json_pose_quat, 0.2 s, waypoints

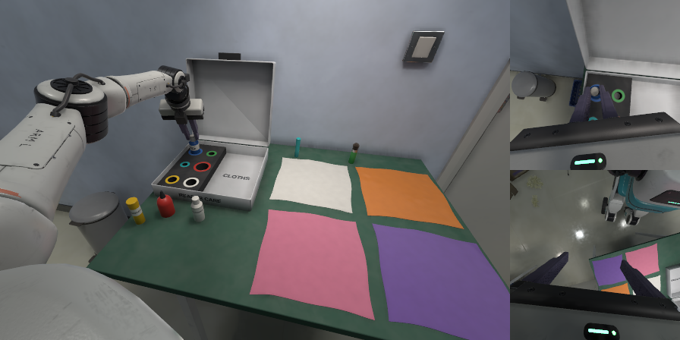R 345 -274 473, 0 0 -100, 0 100 0, 128. L 590 702 105, 34 30 -89, 65 -76 0, 21. Base. Head 38 36. Camera 139 54 495, 64 50 -59, 61 -79 0
{"right": {"position": [0.345, -0.274, 0.473], "rotation": [0.000, 0.001, 1.000, 0.000], "gripper": 0.128}, "left": {"position": [0.590, 0.702, 0.105], "rotation": [0.082, -0.913, -0.336, -0.218], "gripper": 0.021}, "base": [0.000, 0.000, 0.000], "head": [0.662, 0.628]}

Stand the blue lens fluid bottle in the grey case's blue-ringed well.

{"left": {"position": [0.590, 0.702, 0.096], "gripper": 0.018}, "head": [0.659, 0.627]}
